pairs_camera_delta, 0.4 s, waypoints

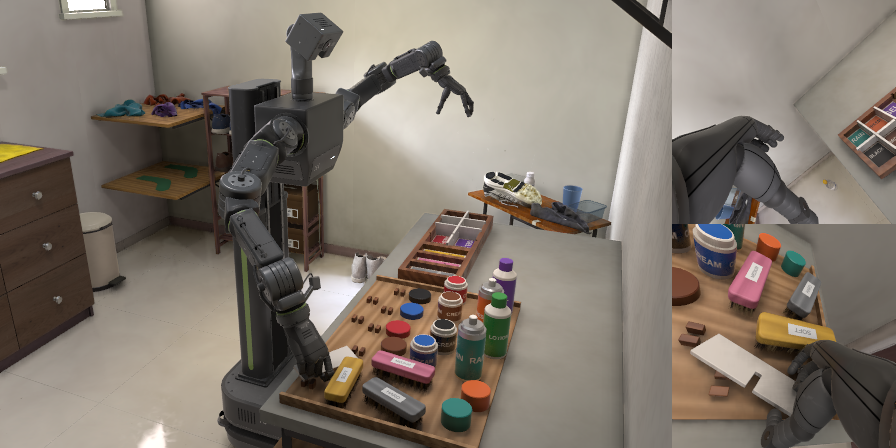R -44 287 1192, -5 78 62, 61 52 -60, 30, tips 13 10 91, 13 69 92, 5 36 63, -9 34 56, -18 33 50. L 378 -358 1938, 0 93 37, -92 -15 36, 81, tips 13 10 103, 18 -89 104, 3 -90 105, -11 -90 102, -24 -88 86. Base. Camera 734, 0 -93 -37

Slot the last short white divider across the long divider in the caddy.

R: position x=-1 y=+5 z=+4 rotation rx=+0.0 ry=+0.1 rz=+0.5 grip=-1 thumb thumb_x=+0 thumb_y=+1 thumb_z=+0 index index_x=+0 index_y=-2 index_z=+0 middle middle_x=+0 middle_y=+0 middle_z=+0 ring ring_x=+0 ring_y=+0 ring_z=+0 little little_x=+0 little_y=+0 little_z=+0 | L: position x=+0 y=+0 z=+0 rotation rx=+0.0 ry=+0.0 rz=+0.0 | base forward=+0 left=+0 turn_left=+0.0
